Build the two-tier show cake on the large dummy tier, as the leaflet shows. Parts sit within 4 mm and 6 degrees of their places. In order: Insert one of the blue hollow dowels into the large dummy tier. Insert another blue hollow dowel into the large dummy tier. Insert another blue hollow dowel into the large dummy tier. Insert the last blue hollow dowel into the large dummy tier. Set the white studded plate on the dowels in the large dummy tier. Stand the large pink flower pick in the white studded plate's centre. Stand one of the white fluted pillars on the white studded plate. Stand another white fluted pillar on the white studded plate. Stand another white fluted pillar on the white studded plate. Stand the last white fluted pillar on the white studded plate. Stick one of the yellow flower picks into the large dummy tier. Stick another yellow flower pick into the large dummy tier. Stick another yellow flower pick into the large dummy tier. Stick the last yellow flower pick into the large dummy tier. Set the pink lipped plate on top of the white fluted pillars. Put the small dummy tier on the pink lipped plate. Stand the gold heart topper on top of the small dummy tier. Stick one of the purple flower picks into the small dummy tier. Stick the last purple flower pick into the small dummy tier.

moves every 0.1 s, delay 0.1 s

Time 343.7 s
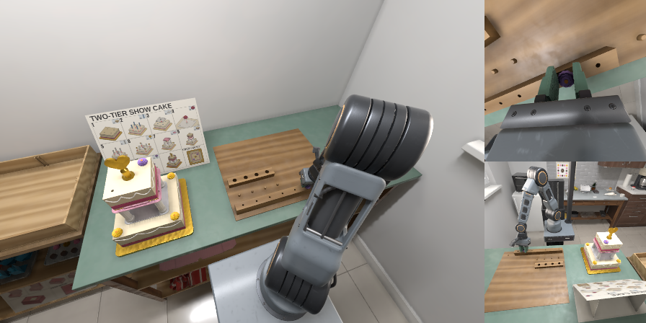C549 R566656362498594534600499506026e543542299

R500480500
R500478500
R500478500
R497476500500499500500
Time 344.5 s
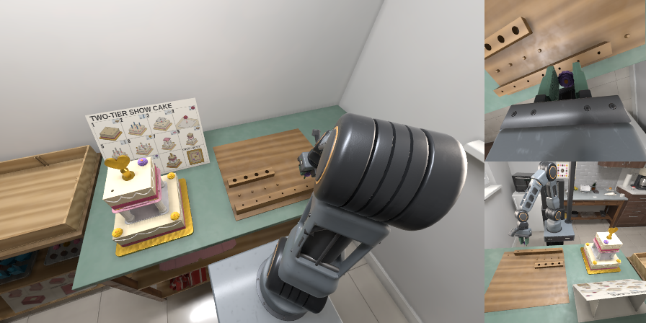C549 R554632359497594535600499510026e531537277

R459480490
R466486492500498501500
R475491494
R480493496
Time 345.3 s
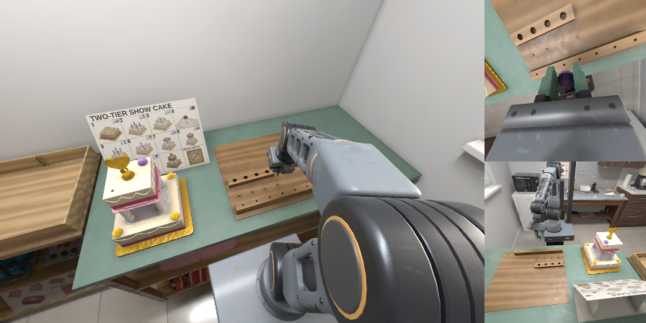C549 R522619351496594535599499515026e530539257

R440480485
R440480485500497501500
R440480486500497501500
R439480486499497501500
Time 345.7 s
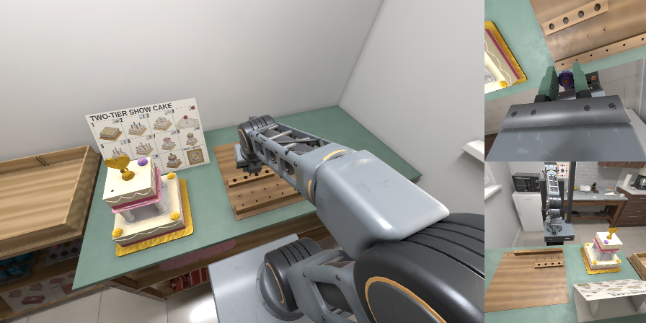C549 R499611345495594535598499518026e539540256

R439480486499497501500
R439480486500497501500
R440480485500497501500
R440480486499497501500
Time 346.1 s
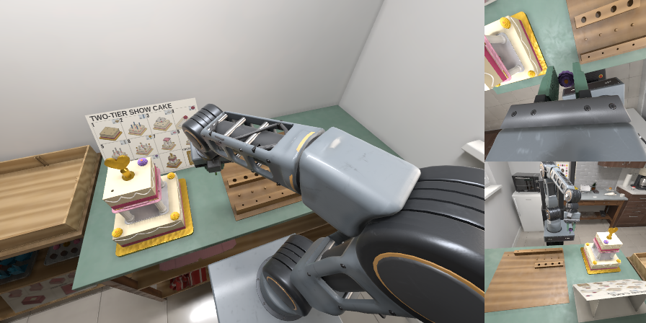C549 R473602339493593535598499521026e538538266

R442482487499497501500
R447484488500497500500
R455486489
R463488491500498501500
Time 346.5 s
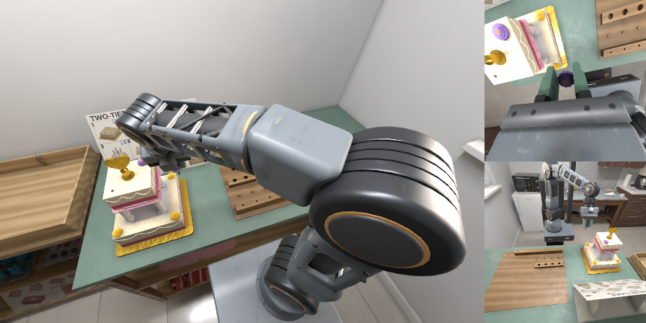C549 R451594333492594534597499525026e528537275

R473491494
R479494496
R476493495499499500500
R468492493499498500500
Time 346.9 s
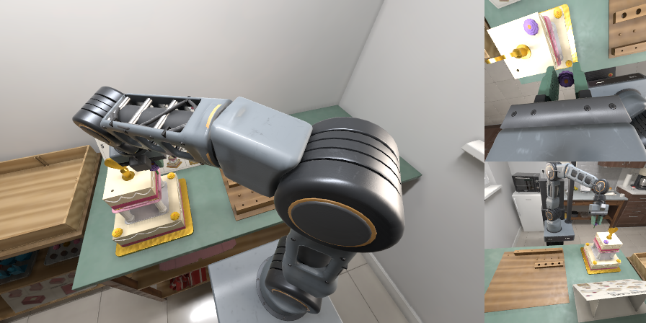C549 R439590331491594534597500526026e520538278

R455491490500498500500
R445493488500497500500
R446503489500497501500
R455513491500498501500
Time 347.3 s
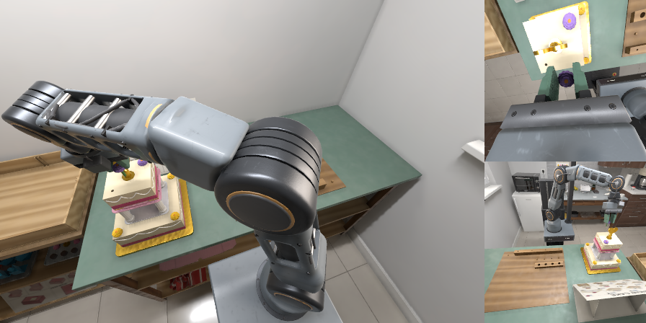C549 R418588326490594533596500530026e503542283

R470520494501498501500
R482524498
R493519500500499501500
R498512501
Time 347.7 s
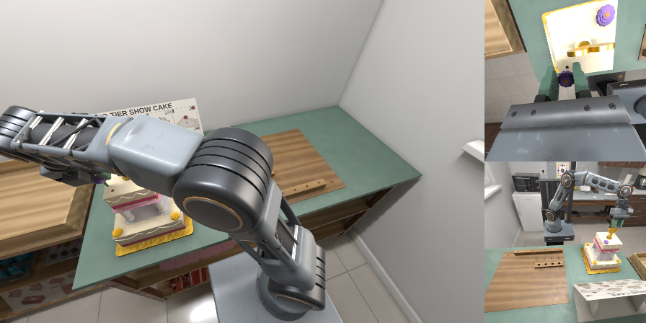C549 R408597324489594534595500532026e495546284

R500506500
R500502500
hold
hold
hold
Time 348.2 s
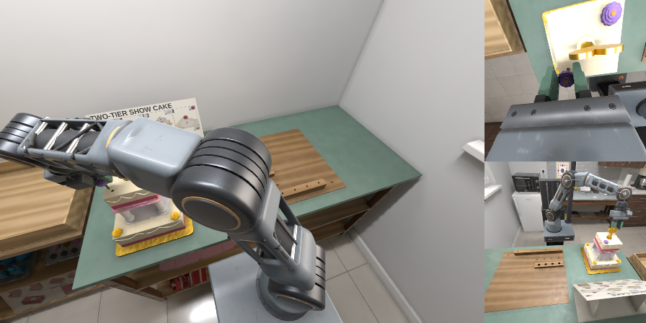C549 R408599325488594533595501532026e495546284

R500502501500500499500
R501505501
R501506501
R501505501
R500505501500500499500
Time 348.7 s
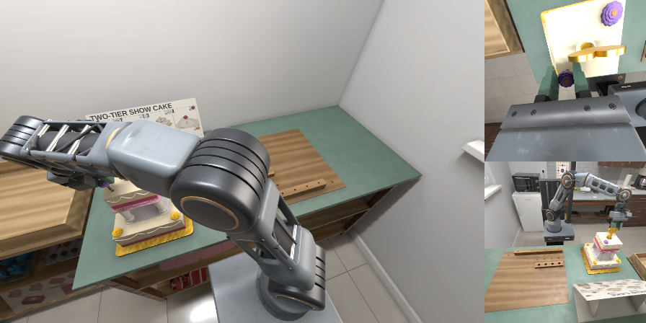C549 R408601325489594533595500532026e494546284

R500506500
R500505500
R500505500
R500506500
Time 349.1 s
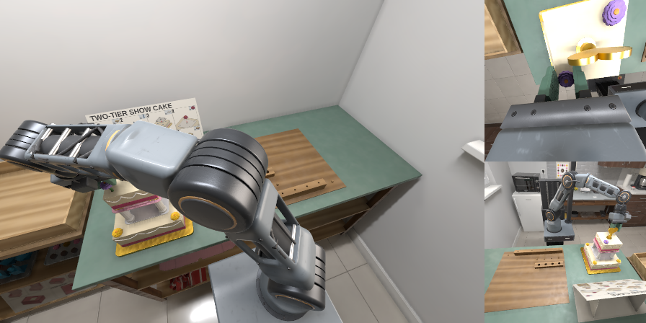C549 R408603325490594533595499532026e494546284

R500506500
R500505500
R500505500
R500506500
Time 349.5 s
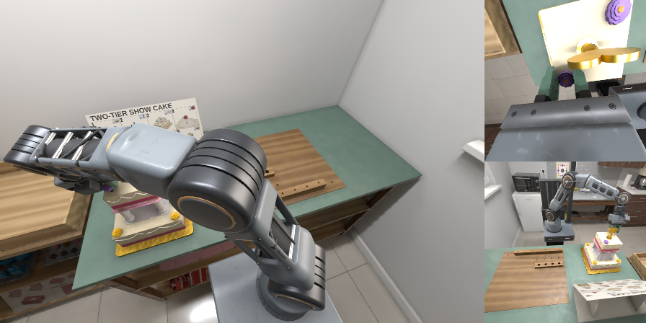C549 R408606325490594533595499532026e493547284

R501506500
R501506501
R500504501
R500502500
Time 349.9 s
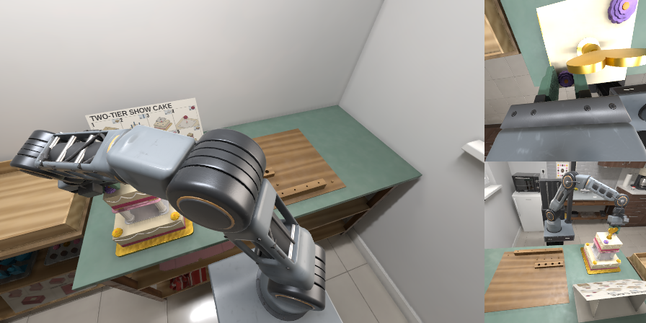C549 R408608325490594533595499532026e493547284

R500501500
hold
hold
R500500500500500500514
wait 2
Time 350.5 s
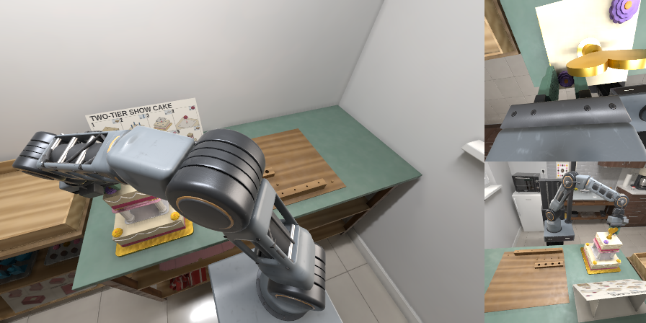C549 R408609325490594533595499532026e493547284

hold
hold
hold
R500498500
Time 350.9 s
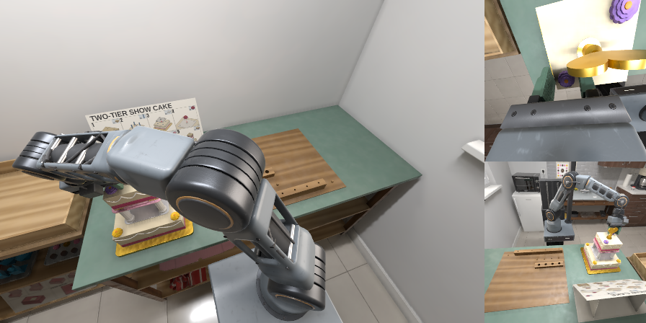C549 R408609325490594533595499532040e493547284

R500492500
R500486500
R501484499
R502485497
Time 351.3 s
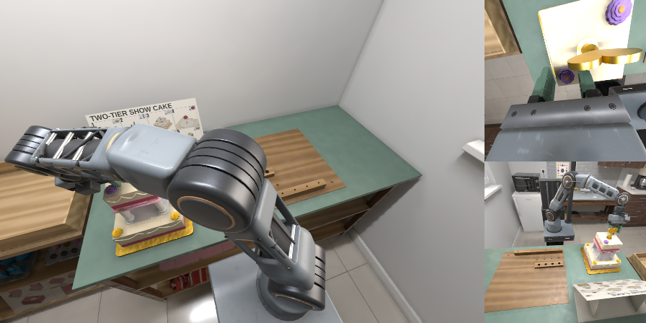C549 R408604325490594533595499532040e494546284

R505484493
R508483491
R512487491499500501500
R515489490
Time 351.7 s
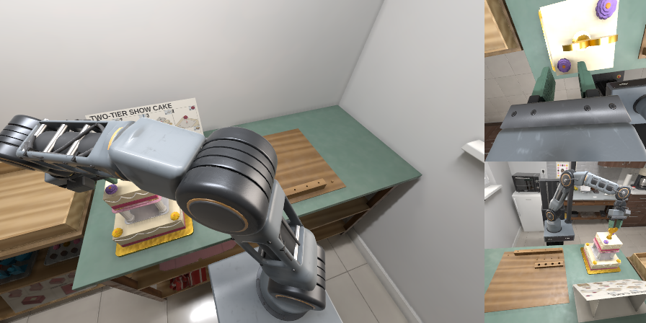C549 R413597321489594533595500532040e498544282

R521481485
R525472480
R524471480
R519476483
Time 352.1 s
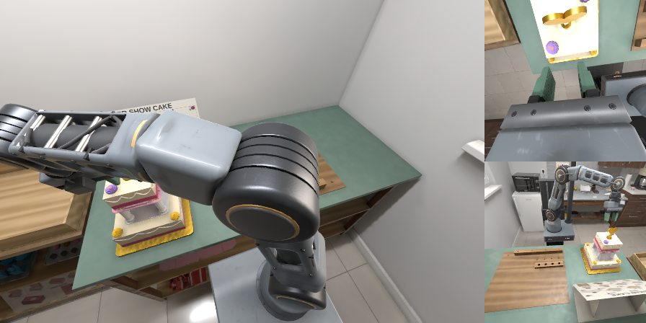C549 R422587314488594533595501532040e509540278

R513482487
R511485490
R513483489
R516480486
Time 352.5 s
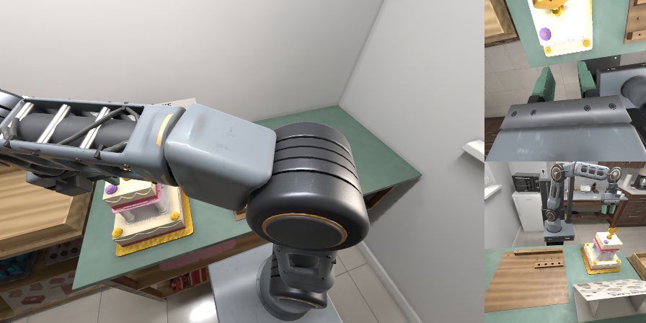C549 R428579308489594533595500532040e516538276

R517481484
R515486485
R510494490
R506500494
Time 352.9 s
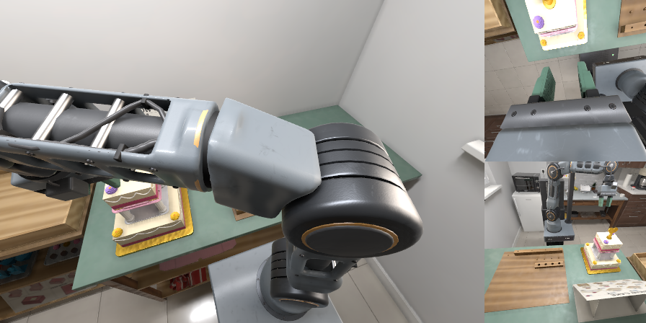C549 R434573303489594533595500532040e522537275

hold
hold
R500500500
hold
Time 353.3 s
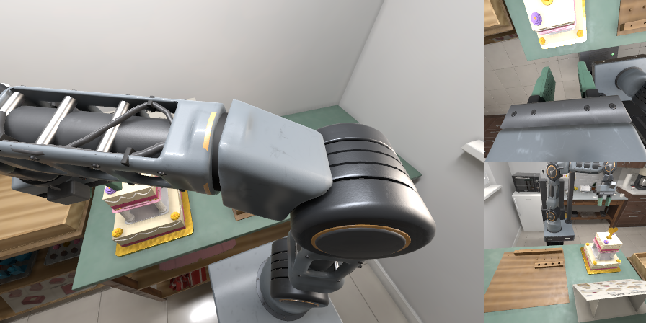C549 R434574302489594533595500532040e523537275

hold
hold
hold
hold
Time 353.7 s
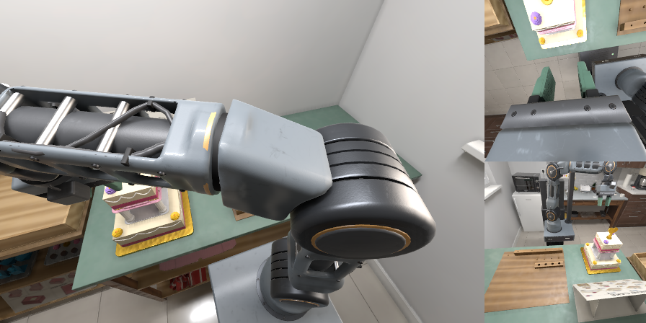C549 R434574302489594533595500532040e523537275

hold
hold
hold
hold
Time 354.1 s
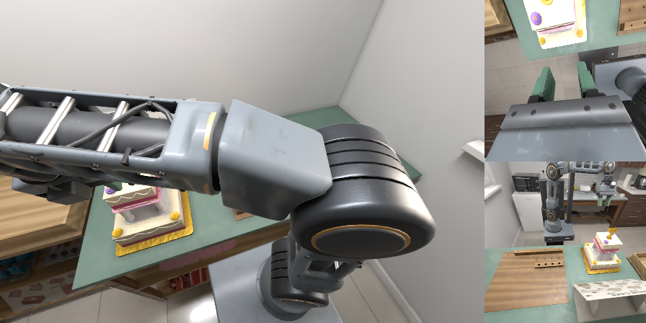C549 R434574302489594533595500532040e523537275

done
